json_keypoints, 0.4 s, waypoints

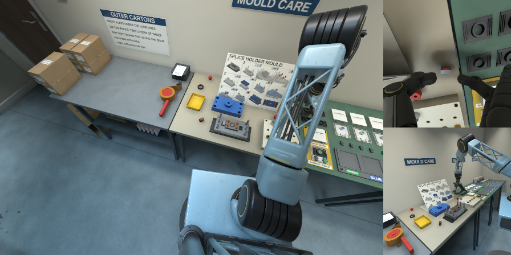R 684 -381 15, -2 -2 -100, -42 -91 2, 44, tips 0 -35 158, 30 124 157, 0 33 160, -30 122 159. Base. Camera 8 212 788, 51 7 -86, 14 -99 0
{"arm": {"points": [685.9, -379.0, 135.3, 697.2, -352.1, 14.6, 670.2, -410.0, 16.1], "thumb": [0.0, -34.6, 157.9], "index": [30.3, 124.4, 157.3], "middle": [0.0, 32.6, 160.4], "ring": [-30.3, 122.4, 159.1]}, "base": [0.0, 0.0, 0.000]}

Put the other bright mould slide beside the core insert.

{"arm": {"points": [685.3, -379.6, 134.9, 698.0, -353.3, 14.2, 670.4, -411.3, 15.7], "thumb": [0.0, -34.9, 158.0], "index": [30.3, 124.6, 157.3], "middle": [0.0, 32.2, 160.3], "ring": [-30.3, 125.4, 156.2]}}
